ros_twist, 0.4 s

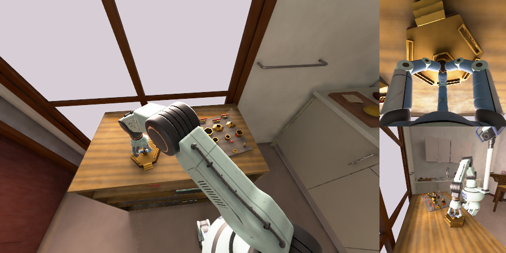R 452 430 39, 0 1 -100, 50 87 1, 10, tips 0 -13 132, 12 7 133, -11 6 133. Base. Head -6 50. Camera 46 202 715, 64 -7 -77, -11 -99 0

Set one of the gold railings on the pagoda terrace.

twist: {linear: {x: 0.016, y: -0.037, z: 0.054}, angular: {x: 0.00, y: 0.00, z: -0.16}}
gripper: {position: 0.024}
thumb: {thumb_x: 0.000, thumb_y: -0.012, thumb_z: 0.000}
index: {index_x: 0.009, index_y: 0.007, index_z: -0.001}
middle: {middle_x: -0.011, middle_y: 0.007, middle_z: -0.001}
cmd_vel: {linear: {x: 0.000, y: 0.000}, angular: {z: 0.000}}
head: {pan: 0.00, tilt: 0.00}
